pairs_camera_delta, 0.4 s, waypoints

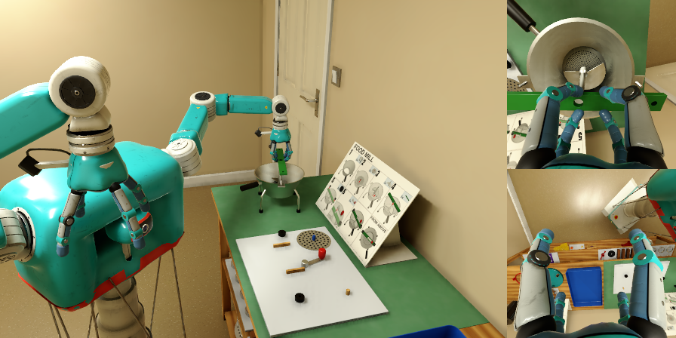R -223 86 609, 0 91 42, 58 -34 74, 126, tips 0 -73 123, 72 0 123, 0 72 123, -72 0 123. L 109 -47 1602, 4 90 43, -72 -27 64, 37, tips 0 24 122, 25 0 122, 0 -26 122, -26 0 122. Base. Camera 830, 0 -91 -42

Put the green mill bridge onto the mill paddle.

R: position x=+0 y=+0 z=+0 | L: position x=-3 y=+18 z=+8 rotation rx=-0.1 ry=+0.5 rz=-1.0 grip=-15 thumb thumb_x=+0 thumb_y=-16 thumb_z=-7 index index_x=-22 index_y=+0 index_z=-10 middle middle_x=+0 middle_y=+22 middle_z=-10 ring ring_x=+22 ring_y=+0 ring_z=-10 | base forward=+0 left=+0 turn_left=+0.0
